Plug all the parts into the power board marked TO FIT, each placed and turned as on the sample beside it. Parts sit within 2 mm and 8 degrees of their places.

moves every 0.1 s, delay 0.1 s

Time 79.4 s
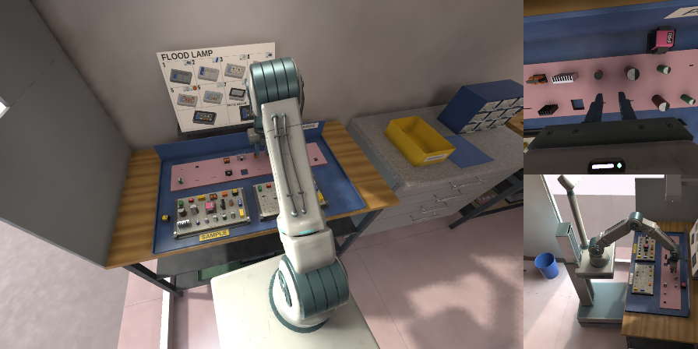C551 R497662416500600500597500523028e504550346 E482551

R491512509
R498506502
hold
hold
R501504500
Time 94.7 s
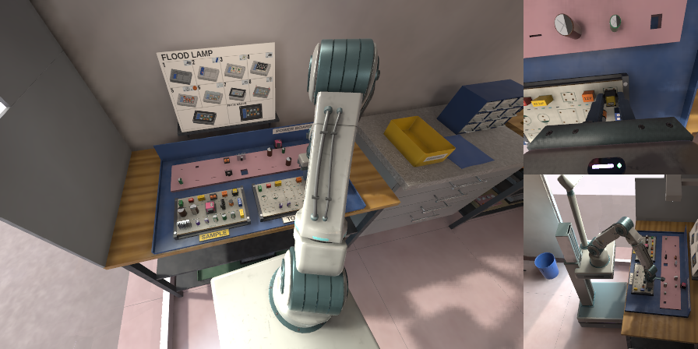C551 R548667385500600500597500523025e532538337 E482551

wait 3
R501500500
R501502501
R501504501
R500507500
R500511500
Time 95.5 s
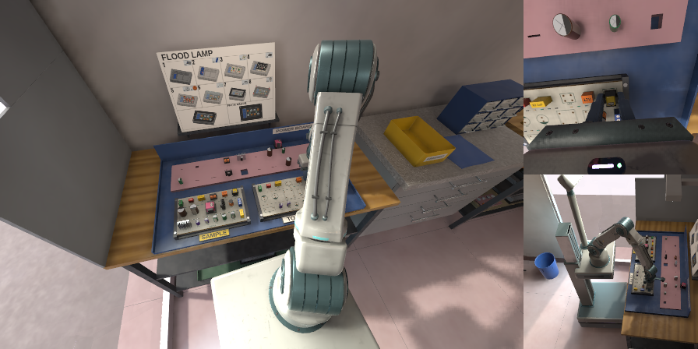C551 R548668385500600500597500523025e532538337 E482551

R500516499
R500517499500500500500
R500516499
R500510499
R500505499
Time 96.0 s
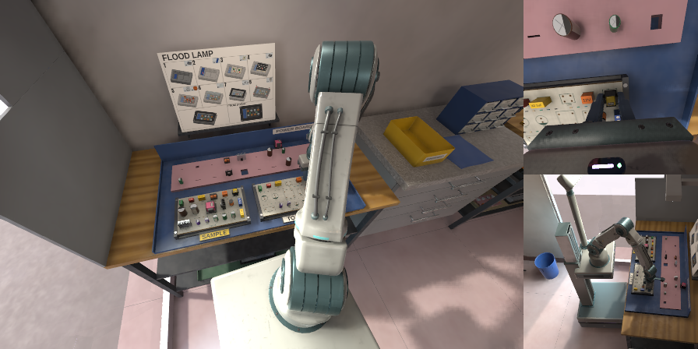C551 R548669386500600501597500523025e533539339 E482551

R500503499
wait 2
R500502500
R500500500
R499501499
hold
